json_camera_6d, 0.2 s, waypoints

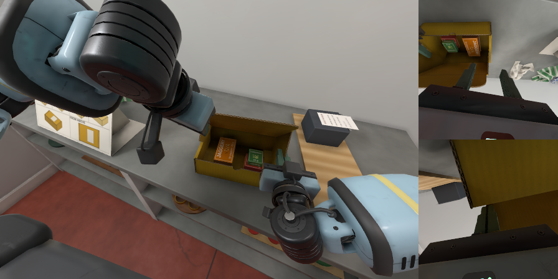R 198 41 435, 25 -55 80, -97 -18 18, 2. L -38 -32 347, 14 23 96, -89 -40 22, 53. Base. Camera 1221, 0 -71 -70
{"right": {"position": [0.198, 0.041, 0.435], "rotation": [-0.045, 0.815, 0.578, -0.968, -0.178, 0.175], "gripper": 0.002}, "left": {"position": [-0.038, -0.032, 0.347], "rotation": [-0.441, 0.886, -0.147, -0.887, -0.404, 0.222], "gripper": 0.053}, "base": [0.000, 0.000, 0.000]}

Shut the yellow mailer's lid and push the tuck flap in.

{"right": {"position": [0.200, 0.041, 0.437], "rotation": [-0.045, 0.818, 0.573, -0.966, -0.182, 0.184], "gripper": 0.000}, "left": {"position": [-0.020, -0.056, 0.325], "rotation": [-0.655, 0.745, -0.124, -0.746, -0.611, 0.266], "gripper": 0.055}, "base": [0.000, 0.000, 0.000]}
